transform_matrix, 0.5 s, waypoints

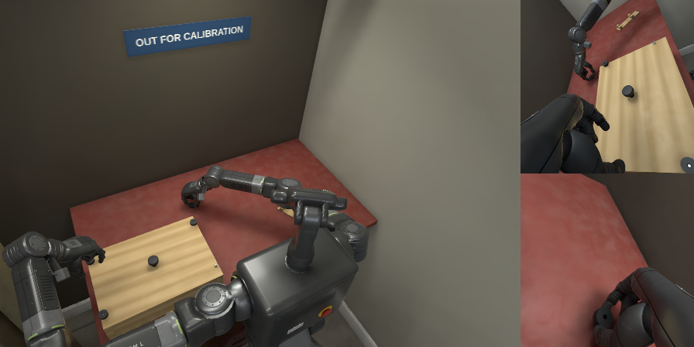R 621 73 879, 0 0 -100, 71 71 0, 11, tips 15 28 124, 15 64 125, 7 44 64, -10 41 57, -21 41 52. L 337 479 1102, 0 0 -100, -41 91 0, 28, tips 15 -17 124, 15 -77 126, 7 -43 74, -10 -40 66, -22 -39 60. Base. Camera -318 369 2026, 59 -41 -69, -49 -87 9
right matrix: -0.709 0.705 0.002 0.621 0.705 0.709 0.000 0.073 -0.001 0.001 -1.000 0.879; gripper: 0.011; thumb: 0.015 0.028 0.124; index: 0.015 0.064 0.125; middle: 0.007 0.044 0.064; ring: -0.010 0.041 0.057; little: -0.021 0.041 0.052
left matrix: -0.911 -0.412 -0.004 0.337 -0.412 0.911 0.002 0.479 0.003 0.003 -1.000 1.102; gripper: 0.028; thumb: 0.015 -0.017 0.124; index: 0.015 -0.077 0.126; middle: 0.007 -0.043 0.074; ring: -0.010 -0.040 0.066; little: -0.022 -0.039 0.060
base: 0.000 0.000 0.000

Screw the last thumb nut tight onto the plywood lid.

right matrix: -0.728 0.685 0.000 0.620 0.685 0.728 -0.003 0.070 -0.002 -0.002 -1.000 0.911; gripper: 0.000; thumb: 0.017 0.039 0.122; index: 0.017 0.053 0.122; middle: 0.007 0.045 0.062; ring: -0.011 0.043 0.056; little: -0.021 0.042 0.051
left matrix: -0.911 -0.412 -0.004 0.337 -0.412 0.911 0.001 0.479 0.003 0.003 -1.000 1.102; thumb: 0.016 -0.017 0.124; little: -0.021 -0.039 0.060
